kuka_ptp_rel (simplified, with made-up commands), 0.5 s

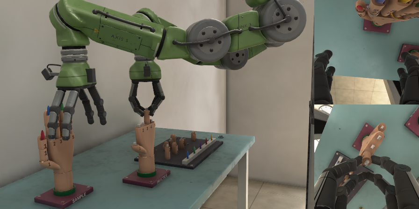R joints -46 -4 58 61 116 153 132, 385 120 1000, 0 1 -100, 87 50 1, 11, tips 18 -12 145, 18 14 145, -18 4 145, -18 -6 145. L joints 27 -24 88 44 126 140 -171, 437 382 1010, 0 0 -100, 0 -100 0, 126, tips 18 74 147, 18 -74 147, -18 -74 147, -18 74 147. Torso joints 806. Base. Camera -38 1029 1185, 39 -91 -16, -92 -39 -3

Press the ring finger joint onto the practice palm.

R: PTP_REL {A1 -0.02, A2 -0.25, A3 0.36, A4 0.21, A5 -0.37, A6 0.64, A7 -0.38}
R: GRIP(0.0)
L: PTP_REL {A1 0.02, A2 -0.44, A3 0.15, A4 0.34, A5 0.03, A6 -0.03, A7 0.01}
